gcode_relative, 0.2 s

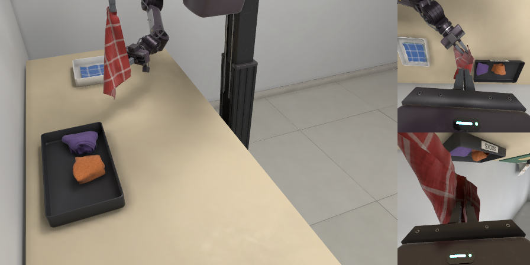R 460 93 220, 77 64 -6, -64 77 0, 11. L 455 85 438, 5 0 -100, 7 100 0, 2. Base. Camera 632 1336 803, -30 -75 -60, -93 37 0

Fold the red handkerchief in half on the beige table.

T1 G91 G1 X1.0 Y1.3 Z-10.1 A-1.3 B1.5 C-0.1 S11.3
T2 G91 G1 X0.0 Y0.0 Z0.0 A0.0 B0.0 C0.0 S3.0
